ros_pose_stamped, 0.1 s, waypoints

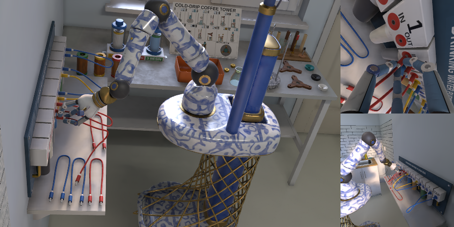R 601 160 186, 75 -11 -65, 33 -80 51, 13, tips 0 -10 148, 20 12 147, -8 5 148. Base. Camera 508 1518 1253, -17 -79 -59, -98 11 14
pose: {position: {x: 0.6006, y: 0.1596, z: 0.1857}, orientation: {x: 0.869, y: 0.264, z: 0.379, w: 0.177}}
gripper: {position: 0.0125}
thumb: {thumb_x: 0.0000, thumb_y: -0.0101, thumb_z: 0.1476}
index: {index_x: 0.0201, index_y: 0.0116, index_z: 0.1469}
middle: {middle_x: -0.0081, middle_y: 0.0049, middle_z: 0.1480}
base: {forward: 0.0000, left: 0.0000, turn_left: 0.000}

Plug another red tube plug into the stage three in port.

pose: {position: {x: 0.6022, y: 0.1585, z: 0.1846}, orientation: {x: 0.872, y: 0.262, z: 0.373, w: 0.179}}
gripper: {position: 0.0000}
thumb: {thumb_x: 0.0000, thumb_y: -0.0017, thumb_z: 0.1430}
index: {index_x: 0.0080, index_y: 0.0051, index_z: 0.1424}
middle: {middle_x: 0.0034, middle_y: -0.0016, middle_z: 0.1415}
base: {forward: -0.0002, left: 0.0000, turn_left: 0.000}
